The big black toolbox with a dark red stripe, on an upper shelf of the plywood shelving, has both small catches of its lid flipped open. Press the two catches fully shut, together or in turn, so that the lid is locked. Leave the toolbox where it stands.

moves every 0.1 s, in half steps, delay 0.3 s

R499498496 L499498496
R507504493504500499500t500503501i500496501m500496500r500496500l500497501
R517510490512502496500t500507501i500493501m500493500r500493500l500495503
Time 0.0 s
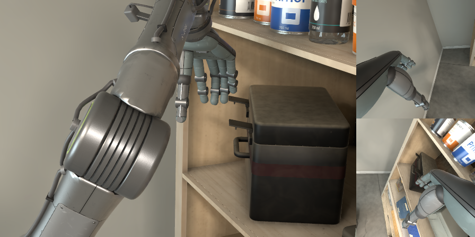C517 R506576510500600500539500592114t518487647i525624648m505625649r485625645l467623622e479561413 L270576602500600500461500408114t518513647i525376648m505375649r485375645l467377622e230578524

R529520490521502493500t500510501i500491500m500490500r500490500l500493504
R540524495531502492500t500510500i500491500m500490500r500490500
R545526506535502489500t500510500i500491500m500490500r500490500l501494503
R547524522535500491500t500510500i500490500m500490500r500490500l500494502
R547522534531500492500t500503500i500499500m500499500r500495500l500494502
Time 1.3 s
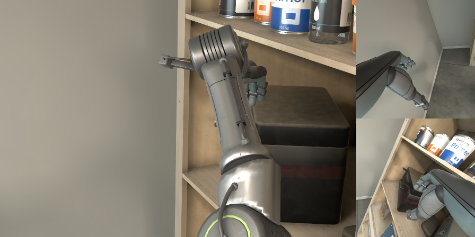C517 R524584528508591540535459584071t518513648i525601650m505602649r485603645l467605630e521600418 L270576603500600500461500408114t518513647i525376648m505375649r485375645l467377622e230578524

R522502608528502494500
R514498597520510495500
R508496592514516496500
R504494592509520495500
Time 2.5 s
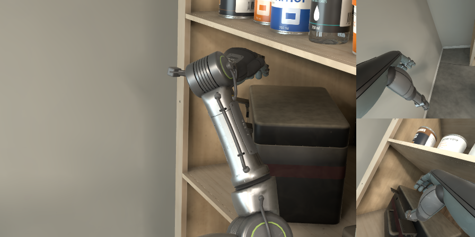C517 R533585582525573564541432561075t518509648i525602650m505602649r485603645l467605630e535637497 L270576603500600500461500408114t518513647i525376648m505375649r485375645l467377622e230578524

R492512614503538496500
R499514615503540494500
R501514607503540492500
R501512587501534490500
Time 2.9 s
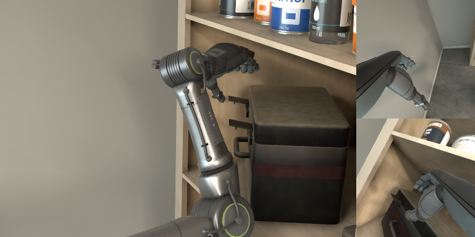C517 R530586600537572559550431552075t518509648i525602650m505602649r485603645l467605630e519642527 L270576603500600500461500408114t518513647i525376648m505375649r485375645l467377622e230578524

R501510558501526492500
R502506528
R505504507501508496500
hold
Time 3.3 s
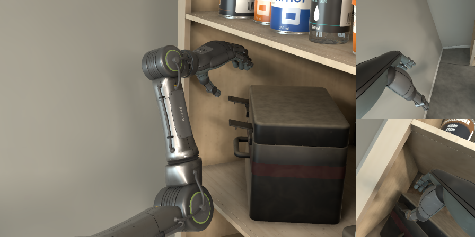C517 R529587618551570551558429539075t518509648i525602650m505602649r485603645l467605630e500646546 L269576603500600500461500408114t518513647i525376648m505375649r485375645l467377622e230579524

hold
hold
hold
hold
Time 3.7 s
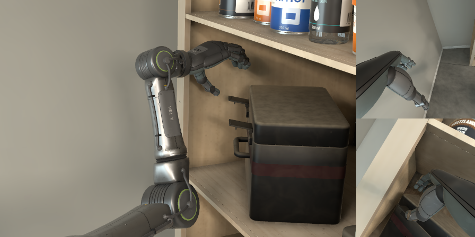C517 R530588622556568548559427535075t518509648i525602650m505602649r485603645l467605630e495647550 L269576602500600500461500408114t518513647i525376648m505375649r485375645l467377622e230579523

hold
R505496491
hold
hold
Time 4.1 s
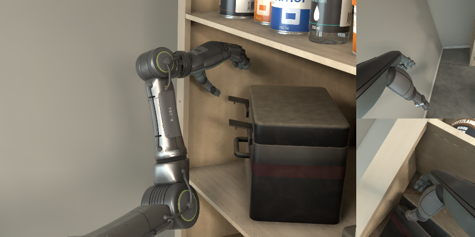C517 R530588622556568548558427535075t518509648i525602650m505602649r485603645l467605630e495647550 L269576603500600500461500408114t518513647i525376648m505375649r485375645l467377622e230579524

hold
hold
R519496506500500502500
R538496515501500504500
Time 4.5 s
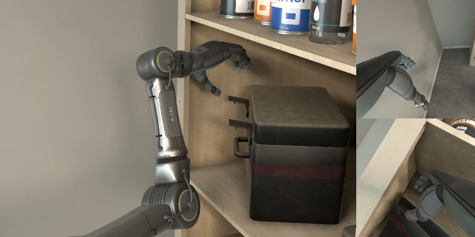C517 R530588622556568547558427535075t518509648i525602650m505602649r485603645l467605630e495647550 L269576602500600500461500408114t518513647i525376648m505375649r485375645l467377622e230579524

R555502521501500506500
R561512522501500506500
R556528515
R549540504
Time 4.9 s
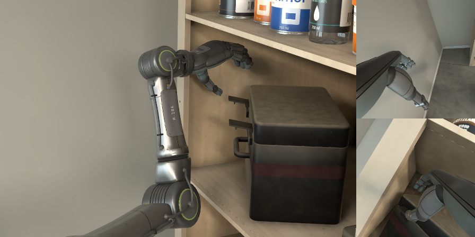C517 R532588623556568547559427535075t518509648i525602650m505602649r485603645l467605630e496646549 L269576603500600500461500408114t518513647i525376648m505375649r485375645l467377622e230579524

R540550497
R533554494
R531552494
R529550492t500502500m500498500r500498500l500499500
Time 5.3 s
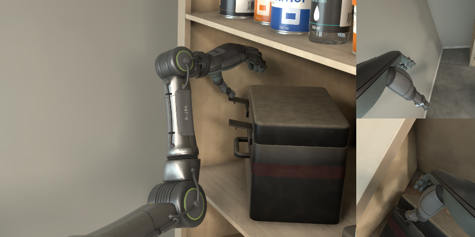C517 R541591627554570547561429535075t518509648i525602650m505602649r485603645l467605630e499646547 L270576603500600500461500408114t518513647i525376648m505375649r485375645l467377622e230579524

R523550493t500505500i500496500m500495500r500495500l500495500
R515556494t500508500i500493500m500492500r500492500l500492500
R509562495499500494500t498500500i500490500m500490500r500490500l500491500
R510576497497502490500t497500500i500500499m500499500r500499500l500498500
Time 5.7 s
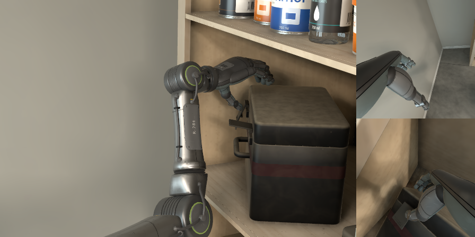C517 R546600627554570547561429535075t518509648i525602650m505602649r485602645l467605630e502653544 L269576603500600500461500408114t518513647i525376648m505375649r485375645l467377622e230579524

R514584500496502482500t497505500i500496500m500495499r500499500
R521586503493502479500r500500499
R525582507491502475500r500499500l500501500
R527578509491502477500r500498500
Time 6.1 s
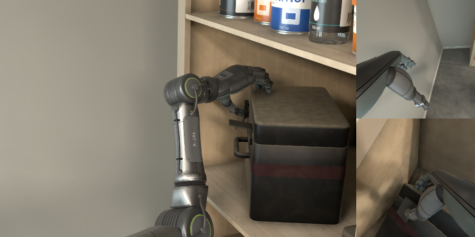C517 R546604626558565549557425534076t520511648i525603649m505607650r485604645l467595630e503660542 L268576602500600500461500408114t518513647i525376648m505375649r485375645l467377622e230578524

R529570508490502485500r500498501
R529562508491502495500
Rt491504500r500498501l501497501
hold
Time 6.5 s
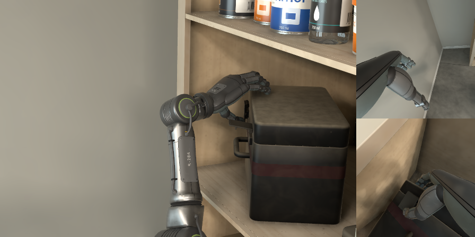C517 R546608625568554549543416534086t526513648i525616648m505617649r485614644l467603629e502671539 L268576602500600500461500408114t518513647i525376648m505375649r485375645l467377622e230578523

hold
R520538512494502519500r501498500l501497501
R508516513494500533500
R500484514495500543500
R491456509495500543500t495504500i500484502m500485501l500498500
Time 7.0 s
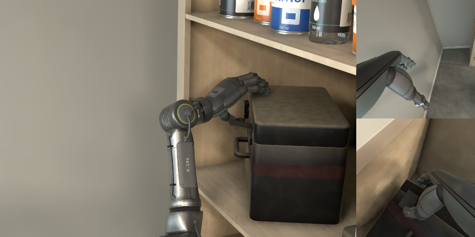C517 R546609624570552548540415534086t528515648i524619647m504619649r485616644l467605629e502673539 L268576601500600500461500408114t518513647i525376648m505375649r485375645l467377622e231577523

R484440500494504535500t502502500i500498501m500498501r500501500l500501500
R474434483495508523500t506499500i500509499m500507500
R466428454495518511500t505497499m500510499r500503500l500503500
R466428424497526504500t494494500i500496500m500498499r500497500l500501500
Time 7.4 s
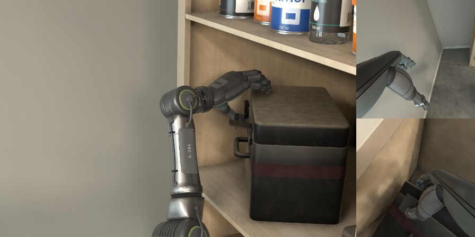C517 R545606625561563548553422533078t520515648i525610649m505612649r485614644l468602630e502664542 L270576602500600500461500408114t518513647i525376648m505375649r485375645l467377622e231578523

R475440398496536501500i500488501m500490500r500493500 L496498488
R484452387494540501500i500486501m500488500r500490500l500499500
R493468382492544501500i500494500m500495500r500494500
R495478384492546501500i500497500m500495500r500494500
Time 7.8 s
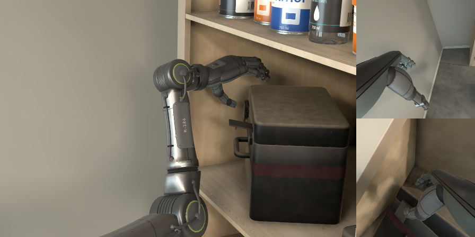C517 R541596621558570542563429531086t524513648i525616648m505617649r485616644l467606630e499651547 L269576603500600500461500408114t518513647i525376648m505375649r485375645l467377622e230579524

R495486384492548499500t500501500m500499500r500496500
R493492384492546499500t501511500i500494500m500497500
R494496388492544499500t500500499i500499500m500498500
R495500396494540499500t500497500
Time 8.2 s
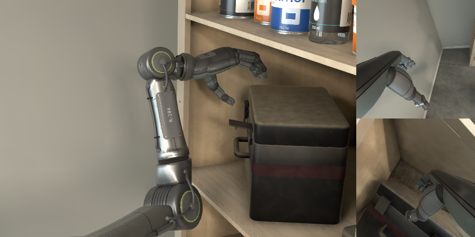C517 R539590602566571526569430517078t518509648i525603649m505606649r485606644l468605630e496647549 L270576602500600500461500408114t518513647i525376648m505375649r485375645l467377622e230578523

R501506411494534499500m500499500
R505514429494528501500i500501500
R512528448496520501500 L503498496
R518540463496514501500
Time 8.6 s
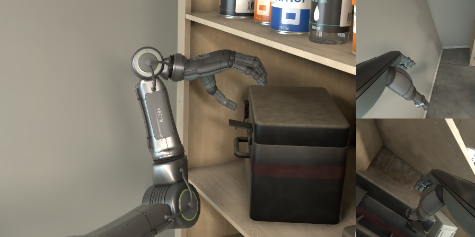C517 R538589584570571507571429503073t518511648i525601649m505603649r485603644l468605630e495647550 L269576603500600500461500408114t518513647i525376648m505375649r485375645l467377622e230579524

R523550477
R526554485
R529552490500502500500
R529550492t500501500i500498500m500498500r500498500l500498500
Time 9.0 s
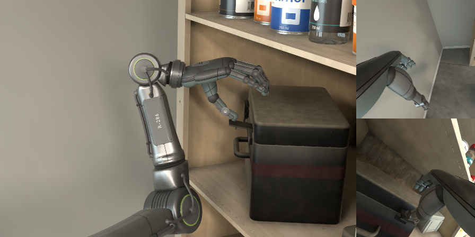C517 R539592574570571496571429495075t518509648i525602649m505603649r485603644l468605630e497650549 L270576603500600500461500408114t518513647i525376648m505375649r485375645l467377622e230578524

R523548493t500504500i500495500m500495500r500495500l500494500
R513550494t500508500i500492500m500492500r500492500l500491500
R507554495499500494500t500499500i500499500m500499500l500495500
R512566496499500490500t500505500i500495500m500496499
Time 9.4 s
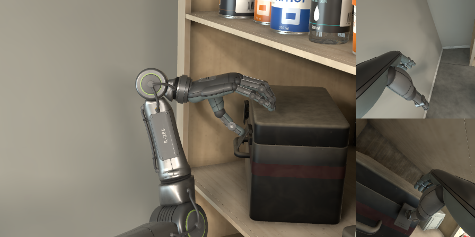C517 R542600573571571495570429495075t518509648i525602649m505603649r486603644l468605630e500658545 L269576603500600500461500408114t518513647i525376648m505375649r485375645l467377622e230579524

R516574498498502482500r500499500
R520574497497502478500r499499500
R526572499497502476500r499498501
R528566498497502476500r499497501
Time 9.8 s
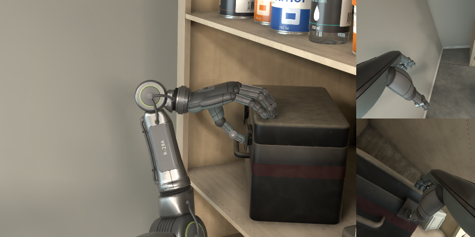C517 R542605572575566495566425495079t518511648i525607649m506608649r486603644l468597630e500666543 L268576602500600500461500408114t518513647i525376648m505375649r485375645l467377622e230578524

R530560498500502484500r500497501l500497501 L514494498
Rr500498501
hold
Rr500498501l500495501
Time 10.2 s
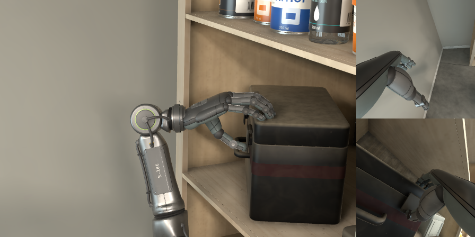C517 R542608572584553494553415496087t517511647i526616648m505617649r485614644l468603629e498679540 L268576602500600500461500408114t518513647i525376648m505375649r485375645l467377622e230577523

R536548499 L518494500
Rr500498500
R532536500499504508500
R522518501501504522500
R510492501502502534500
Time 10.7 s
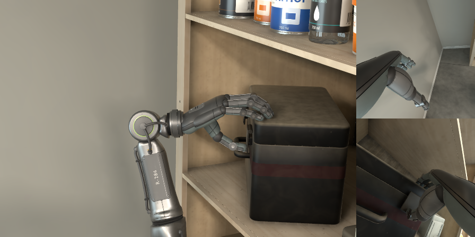C517 R541609572586550495550414496086t518514647i526617648m506618649r486617645l468606628e498681539 L267576602500600500461500408114t518513647i525376648m505375649r485375645l467377622e231577523

R500466502503502542500r500498501
R486448500503500538500t500502500i500492501m500493501r500499500l500499500
R466440500502502530500t500499499i500506499m500506500r500501500l500504499
R437440512502500516500t500497500i501511499r500502499 L496498497
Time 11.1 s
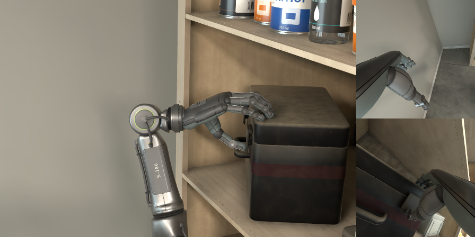C517 R541608572583555494555416496086t518512648i526616648m506616648r486616644l468604629e498676541 L268576602500600500461500408114t518513647i525376648m505375649r485375645l467377622e231577523

R406446534t500494500i500509500m500509500r500504500l500505500 L489500495
R390460554502500500500t500487500i500504501m500507500r500506500l500507499
R388474567499500496500t500484500i499504501m500508500r500507500l500510497
R398484567t500485500i499505500r500507500l499511496
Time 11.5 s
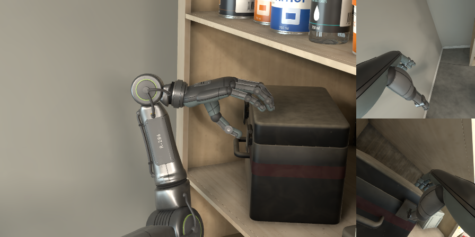C517 R539601573571570494570429494084t518513648i526615648m505615649r486615644l468604629e495659548 L271576603500600500461500408114t518513647i525376648m505375649r485375645l467377622e230578524

R413494559499500496500t500487499i500505499r500504500l499511495
R437498542t500492499i500503500l499507496
R464500521
L503498492
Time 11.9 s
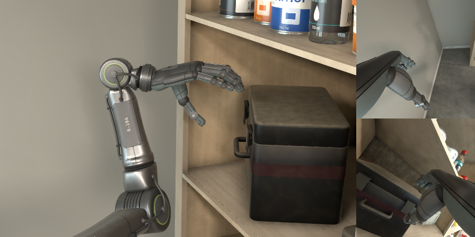C517 R521595582572569494569428494107t518498648i525621649m505624649r485623644l468614627e477655559 L268576603500600500461500408114t518513647i525376648m505375649r485375645l467377622e230579524

hold
Rl499504498
hold
hold
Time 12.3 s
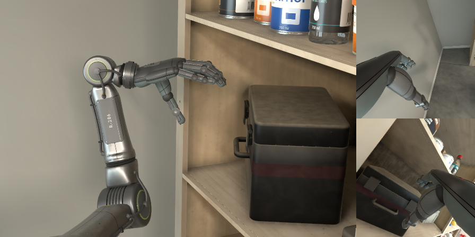C517 R511595589573568494568427494114t518488647i525625648m505625649r485625644l468619624e468654563 L270576603500600500461500408114t518513647i525376648m505375649r485375645l467377622e230578523

hold
L501498496
hold
hold
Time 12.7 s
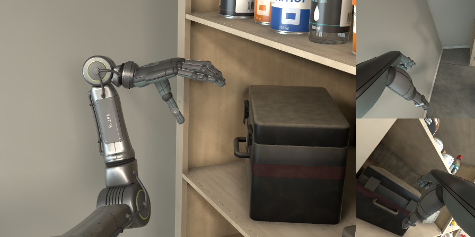C517 R511595589573568494568427494114t518487647i525625648m505625649r485625644l467623622e468654563 L269576602500600500461500408114t518513647i525376648m505375649r485375645l467377622e230578523

hold
hold
hold
hold
